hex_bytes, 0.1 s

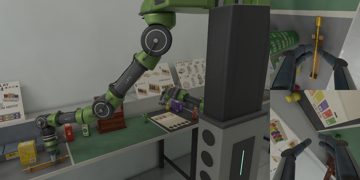R 184 498 1393, -37 71 60, -10 61 -78, 18, tips 0 -18 146, 12 17 147, -12 17 147. L -479 633 888, -16 94 30, 45 34 -82, 13, tips 0 15 146, 12 -15 147, -12 -14 146. Base. Camera 664, -1 27 96, 100 4 0

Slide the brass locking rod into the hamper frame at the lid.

800800800800800800DBB800800800800800800800800800800800800800800800E69800800800800800800800800800800800800
